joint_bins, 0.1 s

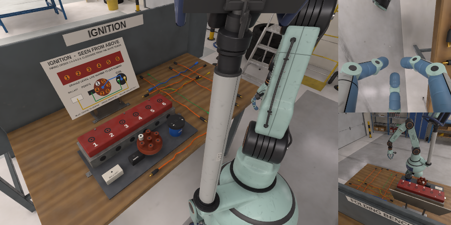R joints 41 10 127 6 39 -37, 254 -237 965, -5 0 -100, 99 -14 -5, 23, tips 0 -20 147, 17 10 146, -17 10 146. Torso joints 275. Base. Camera -317 402 1621, 70 -18 -69, -25 -97 1

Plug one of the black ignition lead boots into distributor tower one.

128 128 128 128 128 128 42 128 128 128 128 128 128 128 128 128 128 131 131 138
